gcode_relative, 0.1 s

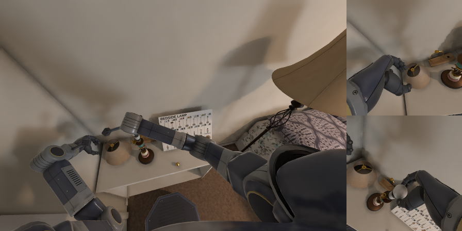R 491 107 373, 0 0 -100, 99 17 0, 37, tips 16 19 124, 24 72 125, 7 69 125, -10 43 56, -22 41 51. L 462 328 324, 4 -20 -98, -98 -17 0, 44, tips 15 -17 124, 24 -76 126, 6 -77 126, -10 -40 66, -21 -39 59. Base. Camera 108 -17 922, 62 -15 -77, -23 -97 0

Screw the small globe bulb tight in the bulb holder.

T1 G91 G1 X0.0 Y0.8 Z-0.2 A0.0 B0.0 C-0.5 S22.1
T2 G91 G1 X0.0 Y0.0 Z0.0 A0.0 B0.0 C0.0 S44.5
